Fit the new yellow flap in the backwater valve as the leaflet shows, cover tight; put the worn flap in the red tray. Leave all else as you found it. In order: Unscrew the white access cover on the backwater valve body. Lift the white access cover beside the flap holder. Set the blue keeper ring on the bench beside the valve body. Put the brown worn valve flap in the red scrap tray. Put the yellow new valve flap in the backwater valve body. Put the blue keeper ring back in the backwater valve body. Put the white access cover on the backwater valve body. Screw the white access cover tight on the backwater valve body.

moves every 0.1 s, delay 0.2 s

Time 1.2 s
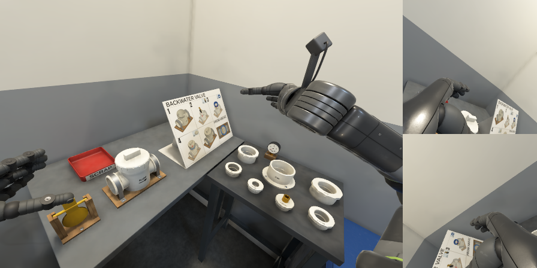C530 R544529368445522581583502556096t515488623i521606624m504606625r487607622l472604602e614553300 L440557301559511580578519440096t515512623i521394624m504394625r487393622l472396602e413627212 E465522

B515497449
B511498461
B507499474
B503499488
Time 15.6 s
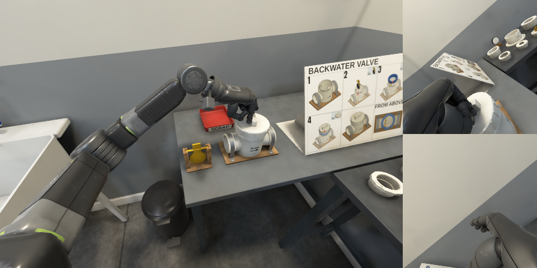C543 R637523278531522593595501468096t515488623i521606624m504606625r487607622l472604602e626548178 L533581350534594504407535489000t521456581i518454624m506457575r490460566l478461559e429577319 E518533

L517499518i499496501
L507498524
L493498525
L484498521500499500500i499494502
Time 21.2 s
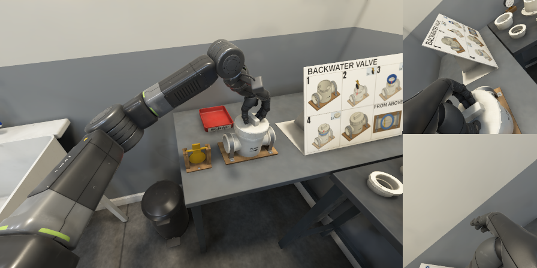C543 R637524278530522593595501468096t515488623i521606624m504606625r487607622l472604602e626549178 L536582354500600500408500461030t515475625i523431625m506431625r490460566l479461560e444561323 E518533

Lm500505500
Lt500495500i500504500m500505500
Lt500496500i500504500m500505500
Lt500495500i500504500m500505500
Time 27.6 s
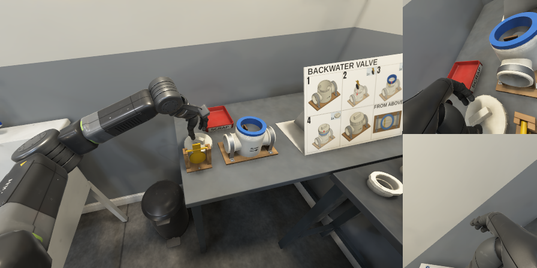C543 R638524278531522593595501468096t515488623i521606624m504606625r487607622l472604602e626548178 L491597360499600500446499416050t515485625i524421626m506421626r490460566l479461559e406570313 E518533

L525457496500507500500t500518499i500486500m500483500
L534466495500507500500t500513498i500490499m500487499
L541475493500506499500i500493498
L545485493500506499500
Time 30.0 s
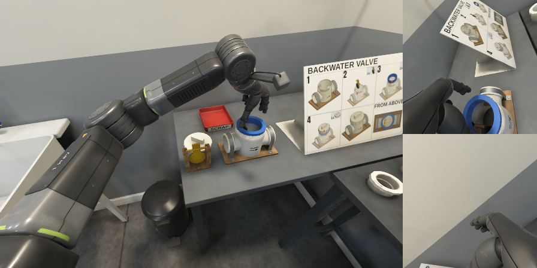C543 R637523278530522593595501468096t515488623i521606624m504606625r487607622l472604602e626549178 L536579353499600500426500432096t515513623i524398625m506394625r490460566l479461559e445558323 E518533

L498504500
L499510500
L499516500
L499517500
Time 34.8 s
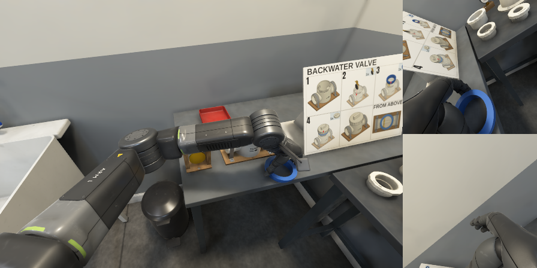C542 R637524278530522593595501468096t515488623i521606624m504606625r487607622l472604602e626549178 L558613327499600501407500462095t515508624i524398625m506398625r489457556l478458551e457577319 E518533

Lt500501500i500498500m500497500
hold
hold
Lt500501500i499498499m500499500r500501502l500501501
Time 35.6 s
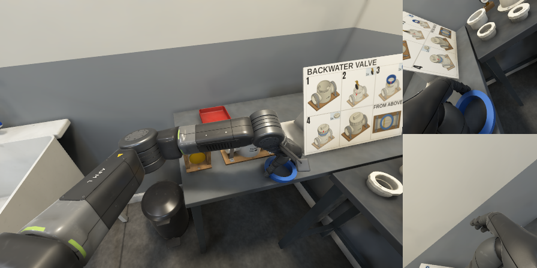C542 R637524278530522593595501468096t515488623i521606624m504606625r487607622l472604602e626549178 L558613327499600501407500462096t515511623i523396625m506394626r490458559l478460554e457577319 E518533

Li501496499
Li501495498r500500502
Lr500500502l501500501
Li500498499l501500501
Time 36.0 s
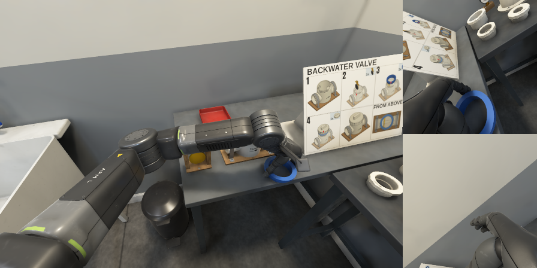C542 R637524278531522593595501468096t515488623i521606624m504606625r487607622l472604602e626549178 L558613327499600501407500462096t515512623i524396625m506394626r490459562l478460556e457577319 E518533

Lr500501501
hold
Li500496499
Li500495498
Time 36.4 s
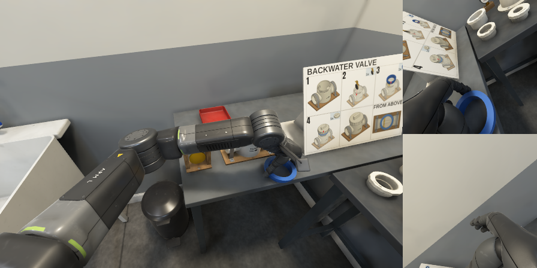C542 R637524278531522593595501468096t515488623i521606624m504606625r487607622l472604602e626549178 L558613327499600501407500462096t515512623i524397625m506394626r490459564l479460557e457577319 E518533

Li500496499
Li500499500
hold
hold
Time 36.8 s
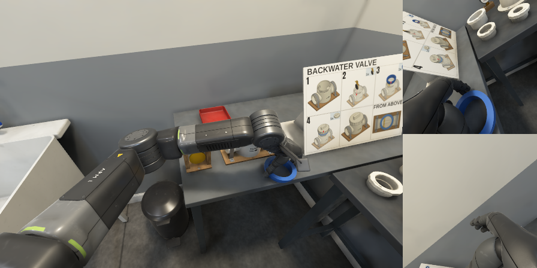C542 R637524278531522593595501468096t515488623i521606624m504606625r487607622l472604602e626549178 L558613327499600501407500462096t515512623i524393624m506394626r490460564l479460557e457577319 E518533

L499495500
L499490500
L499483500r500500501l500501501
L499478499500501500500t500498501i500503501m500502500r500500502l500501502
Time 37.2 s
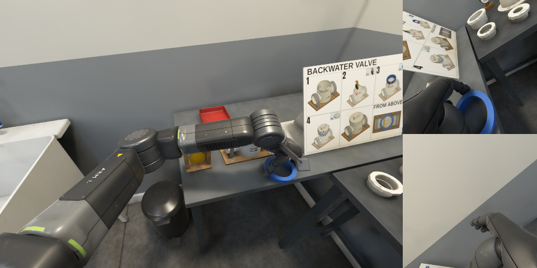C542 R637524278530522593595501468096t515488623i521606624m504606625r487607622l472604602e626549178 L558612327499600501407500462096t515512623i524395625m506394626r490460564l479460557e457577319 E518533

L499472499500502500500t500492501i500509501m500508500
L498468500500502500500t500488501i500512501m500511500
L497466502500503500500t500487501i500510500m500511500
L495465503500503500500i500509499m500512500
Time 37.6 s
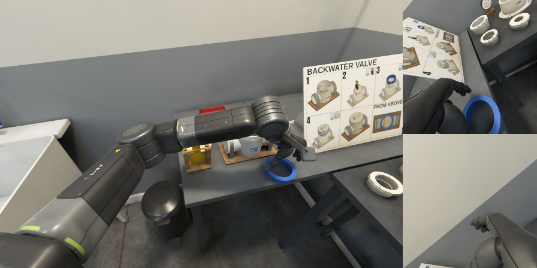C542 R637524278530522593595501468096t515488623i521606624m504606625r487607622l472604602e626549178 L558603327499600501407500464092t515508624i523402626m506399625r490460566l478461559e458573320 E518533

L493465504500503500500i500509500m500512500e499480503
L492465506500503500500t500498498i500510500m500512500e497479503
L490467509500503499500t500493499i500511500m500512500
L487469512500504500500t500491500i500511500m500512500
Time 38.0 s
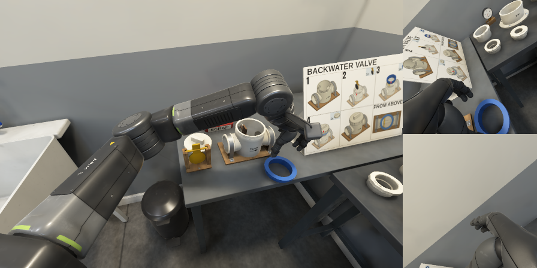C542 R637524278530522593595501468096t515488623i521606624m504606625r487607622l472604602e626549178 L556590329499600501405500467066t515496625i523415626m506415626r490460566l478461559e458566321 E518533

L482473515500504500500t500489500i500512500m500512500
L479478518500504500500t500489500i500513500m500513500
L476486521500503500500t500490500i500509500m500508500
L475491523500503500500t500489500i500507500m500506500
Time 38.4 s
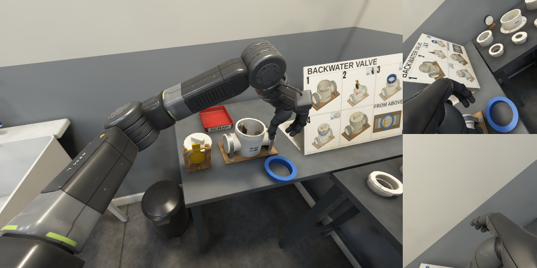C543 R637524278530522593595502468096t515488623i521606624m504606625r487607622l472604602e626549178 L551579334499600501404500472040t515485625i523430626m506430626r490460566l478461559e455559322 E518533

L474496523500503500500t500489500m500503500
L474499523500503500500t500497499i500504499m500504499
L475502523500503500500t501487496i499508497m500508497r500500498l501499499
L476504522t500496500i500500499m500500499r500500501l501500500
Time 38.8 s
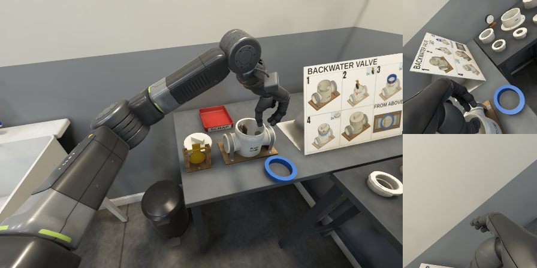C543 R637524278530522593595501468096t515488623i521606624m504606625r487607622l472604602e626549178 L541576343500600501403500477019t515472625i524438626m506438626r490460566l478461559e449559323 E518533

L480507518499502500500t500493499i500502499m500502499r501500500
L485509513500502500500t501488497i499504499m500504498r500500498l500500498
L490508508500502500500t500502501i500497501m500498501r500500501l500500501
L495506503r500500501l500500501
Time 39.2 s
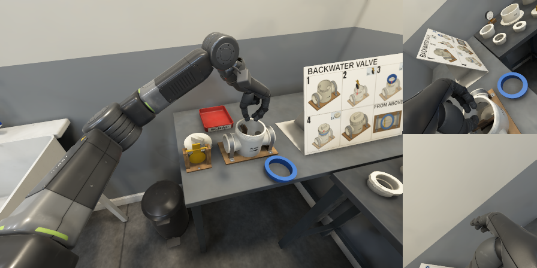C543 R637524278530522593595501468096t515488623i521606624m504606625r487607622l472604602e626549178 L533578351500600500402500480008t515465623i523442624m506442624r490460566l479461559e444561323 E518533

L498504500
Lm500498501
hold
hold
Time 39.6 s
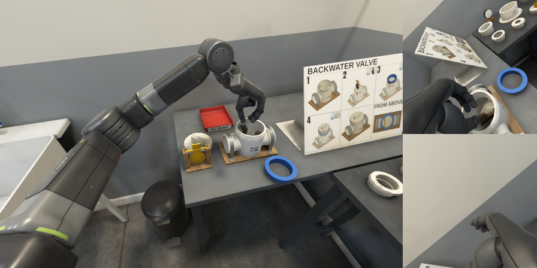C543 R637524278531522593595502468096t515488623i521606624m504606625r487607622l472604602e626548178 L532581353500600500402500481014t515467624i523439625m506439625r490460566l479461559e442563323 E518533

hold
hold
hold
L498504500
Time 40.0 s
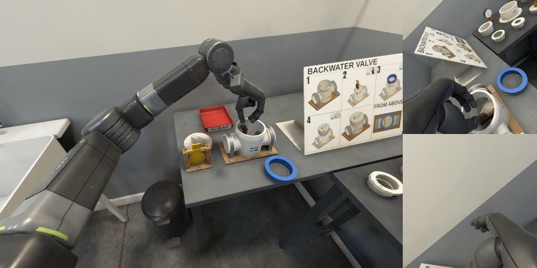C543 R637524278531522593595501468096t515488623i521606624m504606625r487607622l472604602e626549178 L532581353500600500402500481014t515468624i523439625m506439625r490460566l479461559e442563323 E518533

L498509500500500499500e496503500
L498515500
L498516500
L498516500
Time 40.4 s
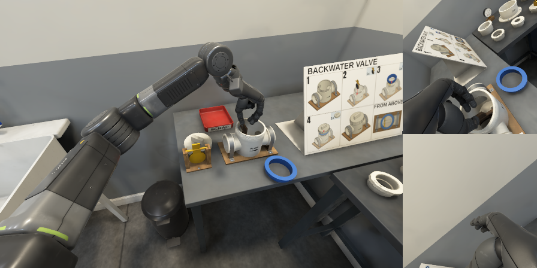C543 R637524278530522593595501468096t515488623i521606624m504606625r487607622l472604602e626548178 L532583353500600500402500481014t515468624i523439625m506439625r490460566l479461559e441563323 E518533

L499512499
L499506499
hold
hold
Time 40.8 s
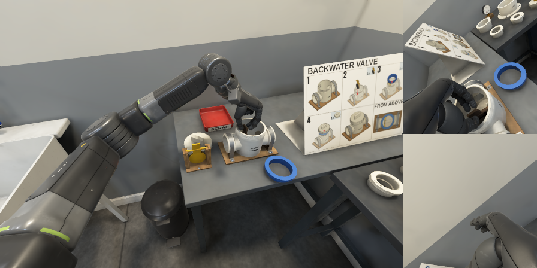C543 R637524278530522593595501468096t515488623i521606624m504606625r487607622l472604602e626549178 L531589353500600500402500481014t515468624i523439625m506439625r490460566l479461559e440566322 E518533

Lt500497500i500502500m500503500
Lt500494500i500504500m500505500
Lm500505500
Lt500495500i500504500m500505500
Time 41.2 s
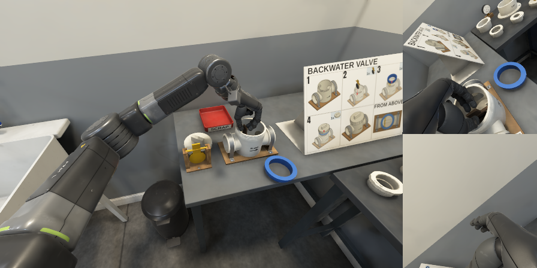C543 R637523278531522593595501468096t515488623i521606624m504606625r487607622l472604602e626549178 L531589353500600500402500481012t515466624i523440625m506440625r490460566l479461559e440567322 E518533

Lt500495500i500504500m500505500
Lt499500500i500504500m500501500
Lt500500499i500505500
Lt500491497i500502499m500504498
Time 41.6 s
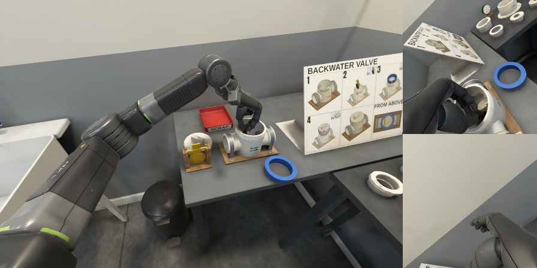C543 R637524278531522593595501468096t515488623i521606624m504606625r487607622l472604602e626549178 L531589353500600500402500481003t515462625i523444625m506445626r490460566l479461559e440567322 E518533

Lt501483495i499504498m499508497r500500497l500500498
Lt502479493i498506497m499509496l501500497
Li498508497m499510495r500500497
Lr500500497l501499497
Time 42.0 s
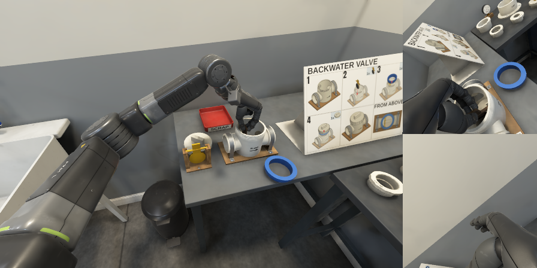C543 R637524278530522593595501468096t515488623i521606624m504606625r487607622l472604602e626549178 L531589353500600500402500481000t515460625i524445626m506445626r490460564l479461558e440567322 E518533

Lt502483493r500500497
Lr500500497l500500498
Lr500500497l500500498
hold
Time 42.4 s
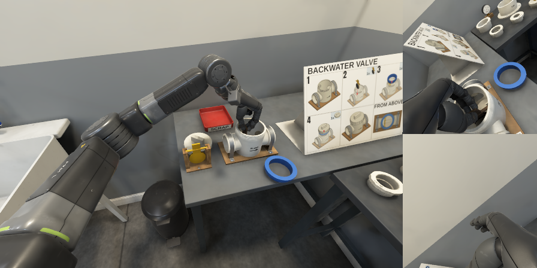C543 R637524278530522593595501468096t515488623i521606624m504606625r487607622l472604602e626549178 L531589353500600500402500481000t515460624i523445626m506445626r490460560l479460555e440567322 E518533

L499494499r500499498l500499498
L499485499
L499469499
L499454500r499499499l500499499
L498444501500499499500
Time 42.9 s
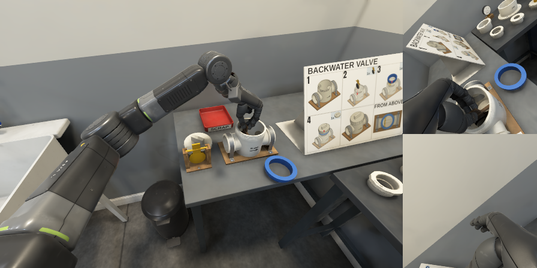C543 R637524278530522593595501468096t515488623i521606624m504606625r487607622l472604602e626549178 L531586353500600500402500481000t515460624i523445626m506445626r491459558l479460552e440566322 E518533

L496444503501497498500
L491453514502494495500r500499499
L482469530503490491500e487489499
L474484544503486488500e478500499
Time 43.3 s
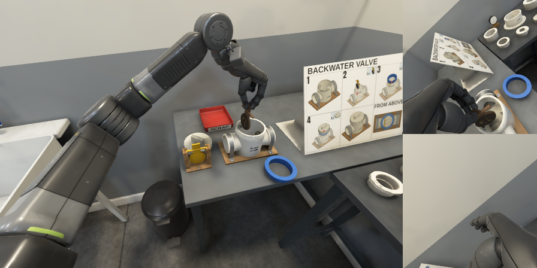C543 R637524278531522593595502468096t515488623i521606624m504606625r487607622l472604602e626549178 L531566354502600501402502478000t515460624i523445626m506445626r490458557l478459551e443556323 E518533

L471492550504485487500e476507498
L471498551505485487500e480510499
L472502551507485488500
L474509547507485488500
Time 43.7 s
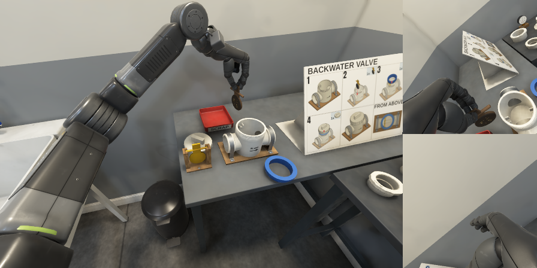C543 R637524278530522593595501469096t515488623i521606624m504606625r487607622l472604602e626549178 L523560371517598507409518462000t515460624i523445626m506445626r490458556l478459551e437554323 E518533

L477515542508485488500
L480524535508485489500
L483533528509485489500
L487540520509485489500
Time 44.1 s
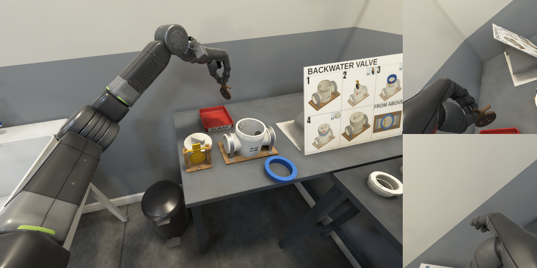C543 R638524278531522593595501468096t515488623i521606624m504606625r487607622l472604602e626548178 L514564390530593521423536447000t515460624i523445626m506445626r490458556l478459551e430561322 E518533

L491544513509486490500
L494541506508488492500t502483494i498509496r500499499
L497532501506492495500
L499518499504495497500
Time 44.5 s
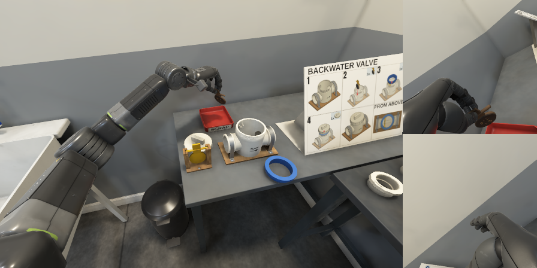C543 R638524278530522593595501468096t515488623i521606624m504606625r487607622l472604602e626548177 L510580399536585538441552439000t515460624i523445626m506445626r490458556l478459551e422574318 E518533

L499508499
hold
hold
L501506503
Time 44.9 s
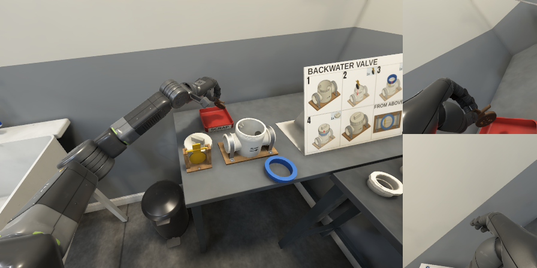C543 R638524278531522593595501468096t515488623i521606624m504606625r487607622l472604602e626548178 L509587399537582544447557438000t515460625i523445625m506446626r490457556l478459551e420582315 E518533

L503514506
L503523505
L501524503
L499522501e500507497
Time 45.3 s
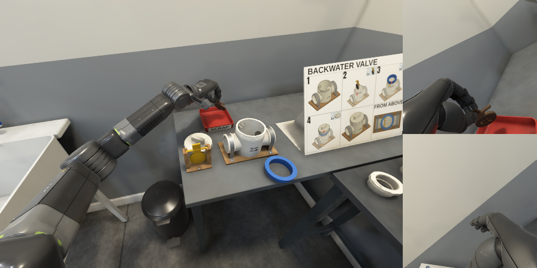C543 R638524278530522593595501468096t515488623i521606624m504606625r487607622l472604602e626548178 L510591401537582544447557438000t515460625i523445625m506446626r490457556l478459551e421583315 E518533

L499515499t501487495i499507497m500508496
L496511496t500496499i500502499m500503499
L494510492t500501500i500499500m500499500
L492510492t500501500m499498500
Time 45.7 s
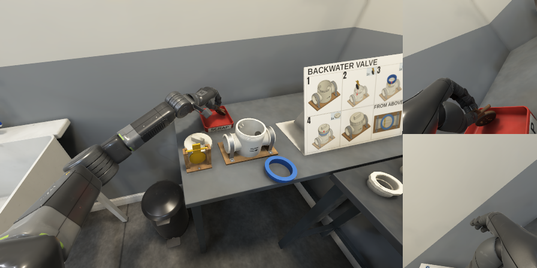C543 R638524278531522593595502468096t515488623i521606624m504606625r487607622l472604602e626548178 L511599401537582544447557438000t515460625i523445625m506446626r490457556l478459551e422586314 E518533

L492511492t500501500i500498500m500498500
L493511492t500501499i500497500m500497500
L493512492t500505499i500494500m500494500r500501501l500501501
L494512493t500506499r500501502l500501504
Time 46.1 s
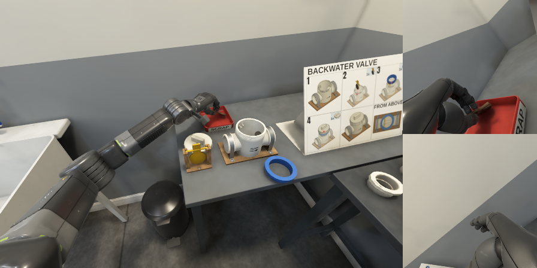C543 R638524278530522593595501468096t515488623i521606624m504606625r487607622l472604602e626548178 L508603398537582544447557438005t515463625i523443625m506443626r490457556l478459551e419589312 E518533

L494512494t500504500m500497500r500502506l500501503
L493505492t500501500i500501500r500501504l501501506
L491499490i500501500r500503504
L493496492r500502503l501501504
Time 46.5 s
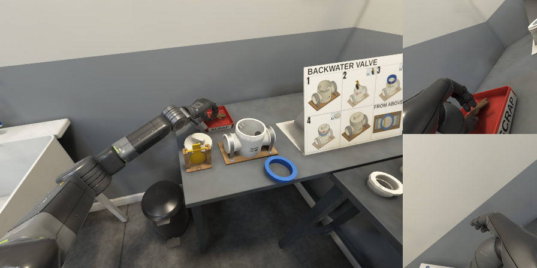C543 R638524278531522593595501468096t515488623i521606624m504606625r487607622l472604602e626548178 L506608396537582544447557438016t515469624i523437625m506438626r490459560l478460554e416592310 E518533

L496498496r500501503l500500502
L499499499l500500501
Lm500501499r500500502
Lr500499501
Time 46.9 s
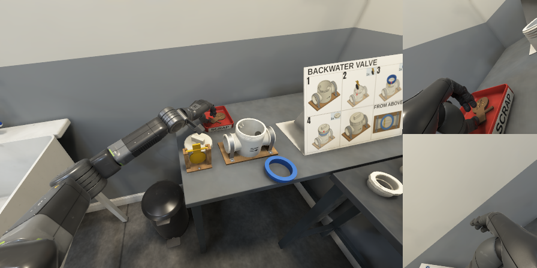C542 R638524278530522593595501468096t515488623i521606624m504606625r487607622l472604602e626548178 L504608394537582544447557438015t515468624i523439625m506438626r490461564l479461559e413593308 E518533

L499494499r500499501
L499484499
L499475499500503500500
L499470500499508501500
L498471499497513503500
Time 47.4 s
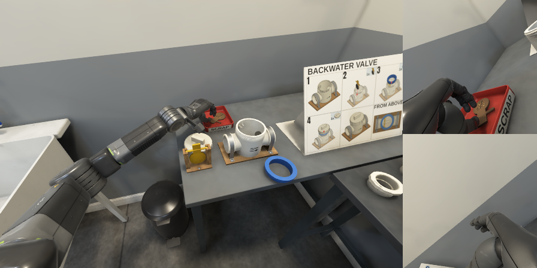C543 R638524278531522593595501468096t515488623i521606624m504606625r487607622l472604602e626548178 L504606393537582544447557438014t515468624i523439625m506439625r490460565l479461559e413592308 E518533

L497472498496517504500
L496475496496519504500
L497478494497520504500
L498479492497520504500
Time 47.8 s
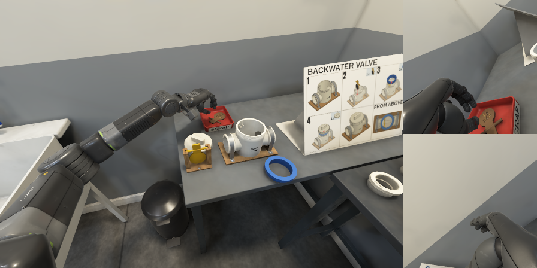C543 R638524278531522593595501468096t515488623i521606624m504606625r487607622l472604602e626548178 L504595393540585535436553445014t515468624i523439625m506439625r490460566l479461559e411580312 E518533

L498481490497520504500
L497482489498520504500
L497484487498521504500
L496486486498520505500
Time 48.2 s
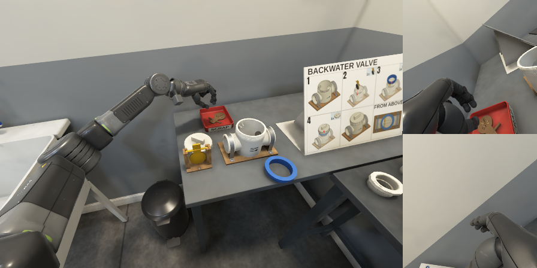C543 R638524278531522593595501468096t515488623i521606624m504606625r487607622l472604602e626548178 L503587390542588520420547462014t515468624i523439625m506439625r490460566l479461559e414575315 E518533

L496487484499520506500
L496489483499520506500
L495490482499520505500e514484507
L495492481500520505500
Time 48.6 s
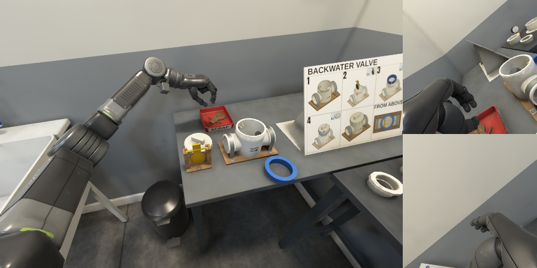C543 R638524278531522593595501468096t515488623i521606624m504606625r487607622l472604602e626548178 L502582384540591507410541485014t515468624i523439625m506439625r490460566l479461559e420571318 E518533

L495493480500520506500
L495494479501520506500
L495494478501519505500
L494496476501519505500
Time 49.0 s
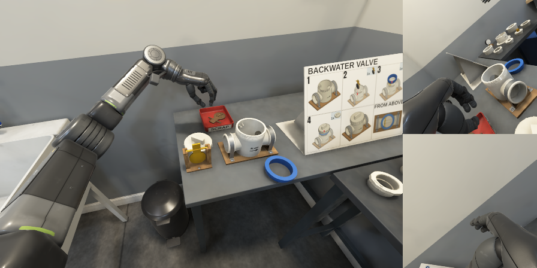C543 R637523278531522593595501468096t515488623i521606624m504606625r487607622l472604602e626548178 L500579377534594497406534510014t515468624i523439625m506439625r490460566l479461559e426565320 E518533

L494497475501520506500
L494498474502520506500
L495498474502520505500
L494499474502520504500
